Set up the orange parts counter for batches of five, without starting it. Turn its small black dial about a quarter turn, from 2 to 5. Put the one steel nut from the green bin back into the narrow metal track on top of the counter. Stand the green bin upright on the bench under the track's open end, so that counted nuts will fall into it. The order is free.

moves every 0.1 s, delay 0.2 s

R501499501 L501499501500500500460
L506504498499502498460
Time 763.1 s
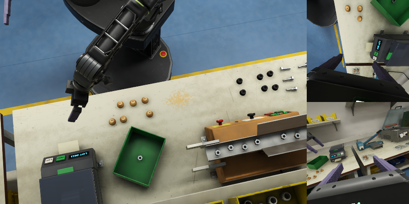C570 R352764421499528404400496500110e405687519 L437769342462592488503489401110e514690416

L513510493497504494460
L521517487496507491500
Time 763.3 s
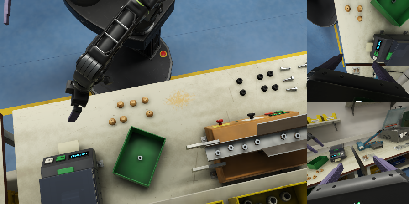C570 R352764421499528404400496500110e405687519 L439771341464592488500487401110e514690415

L527522483495510488460
L531524482494511486460
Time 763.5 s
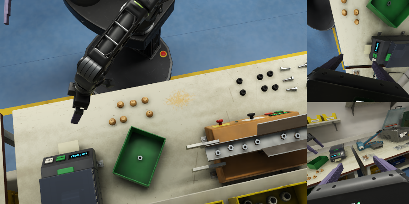C570 R352764421499528404400496500110e405687519 L442773339468594487495485401097e513691414

L533523481494511486460
L533522481495511486460
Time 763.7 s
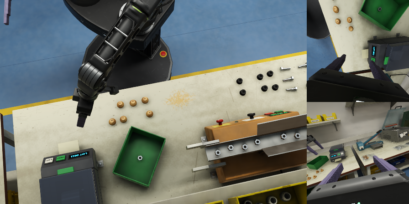C570 R352764421499528404400496500110e405687519 L450780333479596485483481403074e512692411

L533522481496512486468
L533522482496512486500
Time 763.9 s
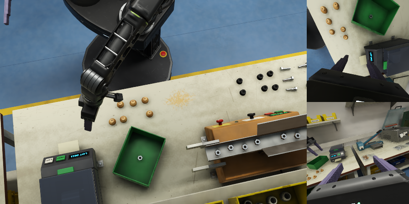C570 R352764421499528404400496500110e405687519 L457785328488598483472480406056e511693408

L533521483496512486500
L533519482497512486500
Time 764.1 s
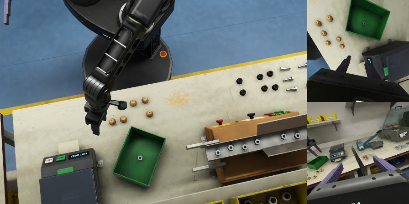C570 R352764421499528404400496500110e405687519 L464791324496598480461480410038e510695405

L533518482497513487500
L534518482497513487500
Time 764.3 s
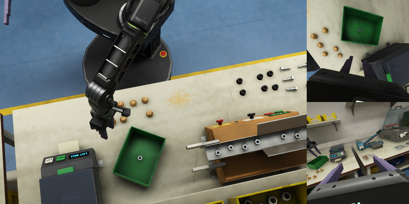C570 R352764421499528404400496500110e405687519 L471795320504598478451483415038e508696403

L533517483498513487500
L533517483498513487500
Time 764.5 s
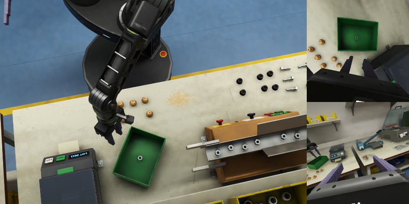C570 R352764421499528404400496500110e405687519 L479799315511596475441487421038e508698400

L533516483498513487500
L530513485499512488500
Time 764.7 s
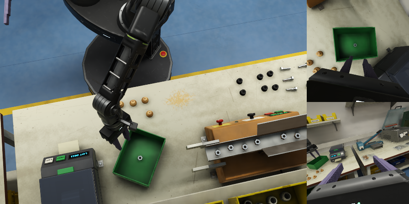C570 R352764421499528404400496500110e405687519 L486803311518595473432492427038e507700398

L524510488499510490500
L515506493499506494500
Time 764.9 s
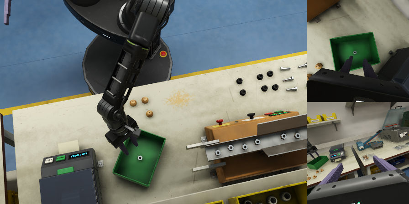C570 R352764421499528404400496500110e405687519 L490805308522593471426497432038e506701395

hold
L501499501
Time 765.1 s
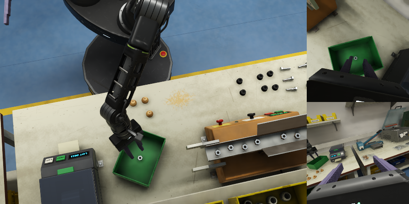C570 R352764421499528404400496500110e405687519 L494807306525592469423500436038e506702394

R500500501 L500499501
hold
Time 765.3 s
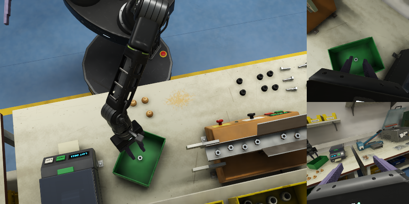C570 R352764421499528404400496500110e405687519 L494807306526592469423500437038e506702394

hold
hold
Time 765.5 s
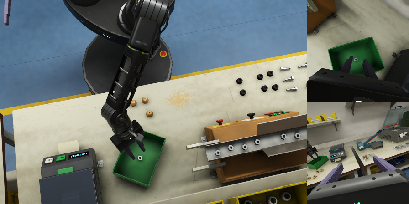C570 R352764421499528404400496500110e405687519 L494807306526592469423500436038e506702394

L501498502
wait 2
L500501500
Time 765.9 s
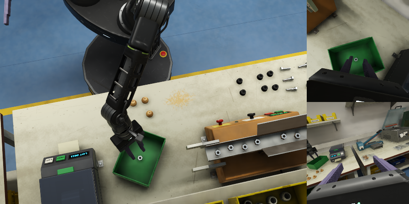C570 R352764421499528404400496500110e405687519 L494807306526592469423500436038e506702395

L501511499
L504524498
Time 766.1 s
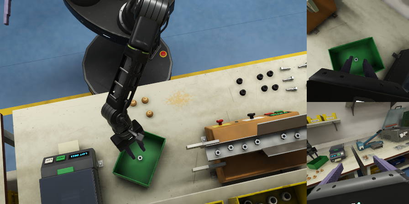C570 R352764421499528404400496500110e405687519 L494807306526592469423500436038e506702394

L506536497500499499500
L506541496e495519481
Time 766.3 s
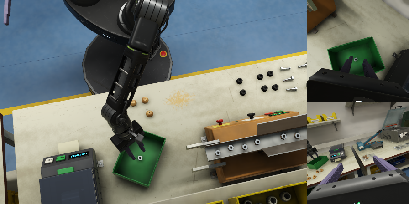C570 R352764421499528404400496500110e405687519 L495812305526592469423500436038e505704392

L503534498499499500500
L502524500
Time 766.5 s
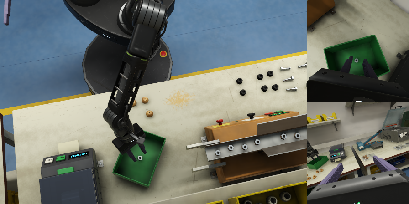C570 R352764421499528404400496500110e405687519 L496822304527591469424501436038e504708388

L500515501
L500511501
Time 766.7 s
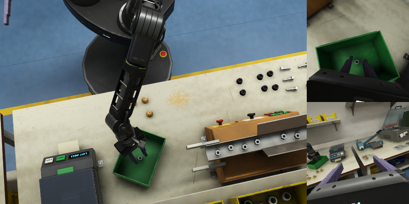C570 R352764421499528404400496500110e405687519 L496828304527591469424500435038e502711385

hold
hold
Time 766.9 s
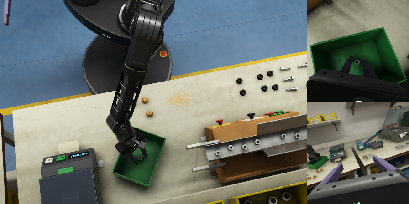C570 R352764421499528404400496500110e405687519 L496830304527591469424500435038e502712384

L501499501
L501499501500500500493
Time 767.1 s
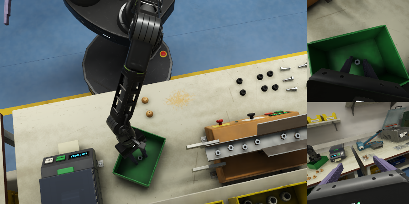C570 R352764421499528404400496500110e405687519 L496831304527591469424500435038e502712384

hold
hold
hold
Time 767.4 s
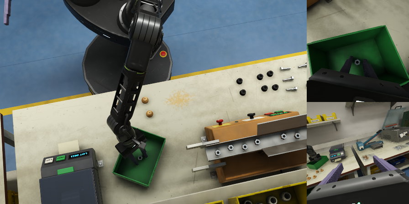C570 R352764421499528404400496500110e405687519 L497831304527591469424500435038e502712384

hold
L500500501500500500493
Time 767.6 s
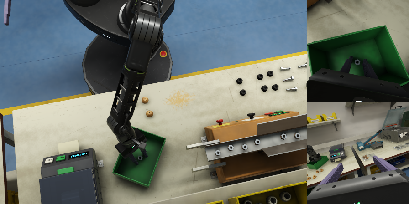C570 R352764421499528404400496500110e405687519 L497831304527591469424500435031e502712384

hold
L500499500500500500493
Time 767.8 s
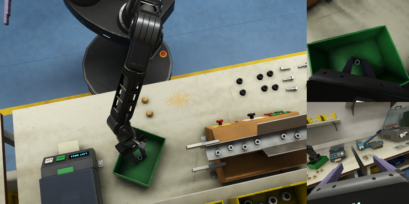C570 R352764421499528404400496500110e405687519 L497831304527591469424500435024e502712384

hold
L500499501500500500493
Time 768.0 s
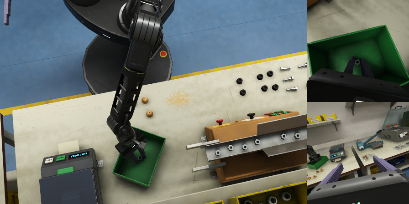C570 R352764421499528404400496500110e405687519 L496831304527591469424500435020e502713384

hold
L500499501500500500493
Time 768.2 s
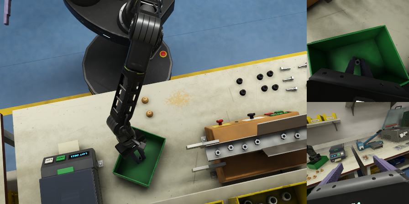C570 R352764421499528404400496500110e405687519 L496831304527591469424501435020e502713384

L501499501500500500504
hold
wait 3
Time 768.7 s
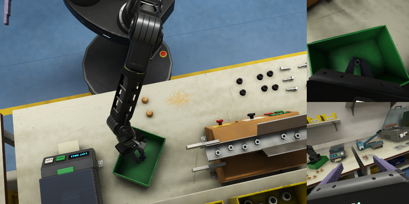C570 R352764421499528404400496500110e405687519 L497831304527591469424501435020e502713384

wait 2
L498485502
L497470504
L497457506
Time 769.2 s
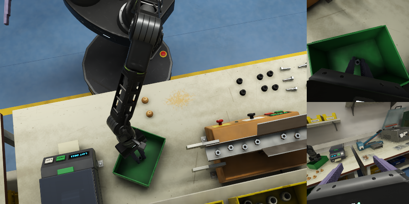C570 R352764421499528404400496500110e405687519 L496826304527591469424500435020e502711385

L499450507500501500500
L505447510500502500500
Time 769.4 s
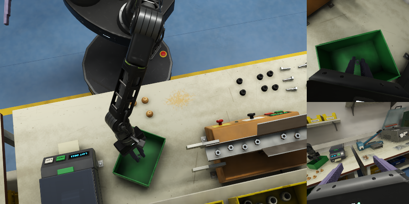C570 R352764421499528404400496500110e405687519 L496820305527591469424500435020e504707389

L515450513501504499500
L527456516501506498500
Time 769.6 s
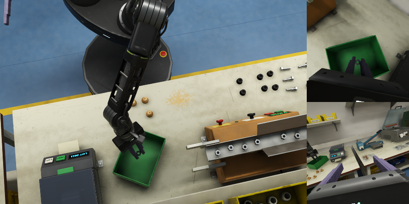C570 R352764421499528404400496500110e405687519 L496808307526591468423500437020e507701395

L535462518501508497500
L539465519501509497500
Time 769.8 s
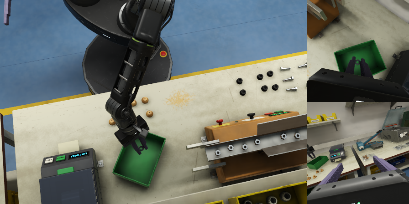C570 R352764421499528404400496500110e405687519 L502798310526591467420501440020e512697403

L540466519501509497500
L541467519501509497500
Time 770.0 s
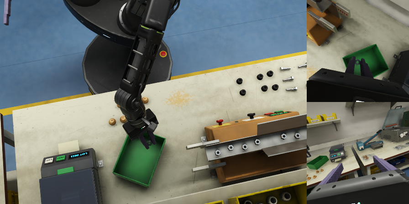C570 R352764421499528404400496500110e405687519 L513788315525590465415504448020e517693411

L542468518501508497500
L543471515500508497500
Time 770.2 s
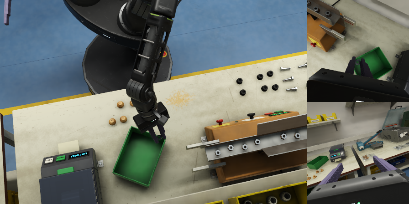C570 R352764421499528404400496500110e405687519 L522781319525590463411506454020e521691419

L546474513500507498500
L549478510501507498500
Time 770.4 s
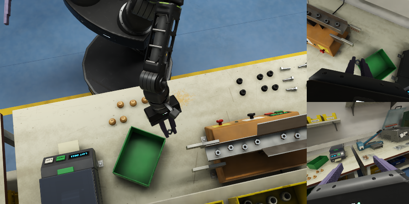C570 R352764421499528404400496500110e405687519 L532775321524589462409507459020e524689426

L551481508501506498500
L552484505500506498500
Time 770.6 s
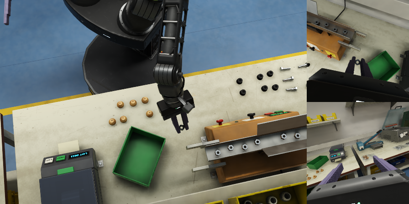C570 R352764421499528404400496500110e405687519 L543771323523589461407508464020e525689430

L553487503500505498500
L554491501500504498500
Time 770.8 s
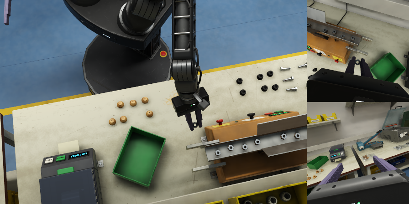C570 R352764421499528404400496500110e405687519 L551768323523589461406509467020e526689432

L554494499500504498500
L554497498500504498500
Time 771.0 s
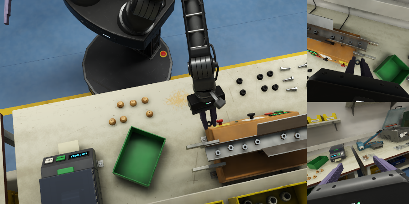C570 R352764421499528404400496500110e405687519 L563766323522589460405510470020e527689431

L555499497500503498500
L555499496499502498500
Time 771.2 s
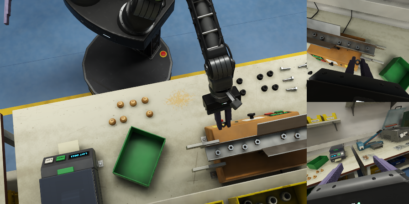C570 R352764421499528404400496500110e405687519 L578766322522589460404512474020e527690426

L554500495499502499500
L554500496499503499500
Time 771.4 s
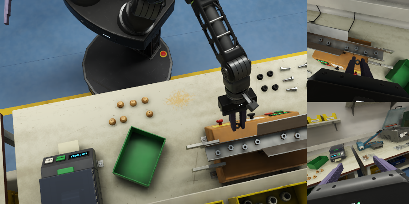C570 R352764421499528404400496500110e405687519 L590765320522589459404512475020e527693419

L553500496499503498500
L545500496
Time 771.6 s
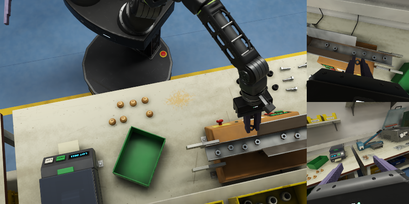C570 R352764421499528404400496500110e405687519 L602766319521589459403513477020e529697411

L534500497500502499500
L518499499
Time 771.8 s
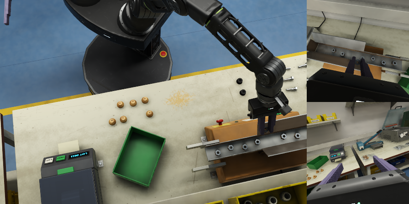C570 R352764421499528404400496500110e405687519 L612766318521588458403513478020e533703404

L505499500
hold
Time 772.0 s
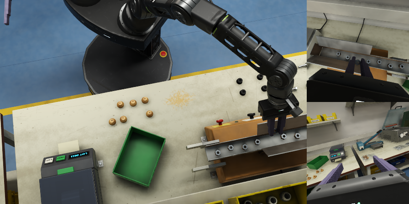C570 R352764421499528404400496500110e405687519 L615766317521588458403513480020e536707401

hold
hold
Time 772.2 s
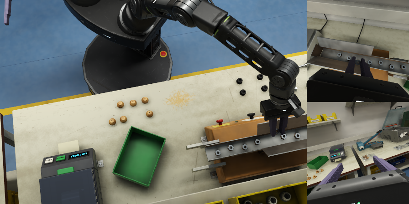C570 R352764421499528404400496500110e405687519 L615766317521588458403514480020e536707401

hold
L500506497
L500514493
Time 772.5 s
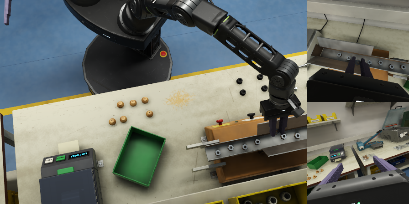C570 R352764421499528404400496500110e405687519 L615766317521588458403514479020e536707401

L500521491
L500522491
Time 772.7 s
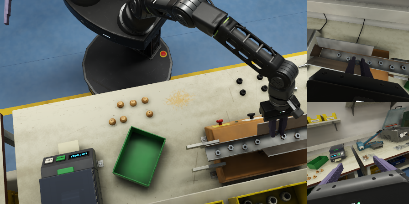C570 R352764421499528404400496500110e405687519 L615769316521588458403514480020e537709400

L500520494
L499515497
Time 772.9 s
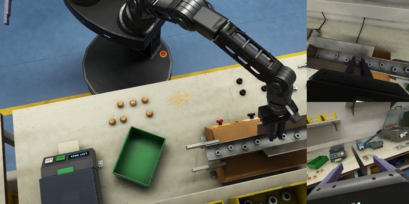C570 R352764421499528404400496500110e405687519 L615775313521588458403513479020e537711398

L499512500
L499508501500499500510
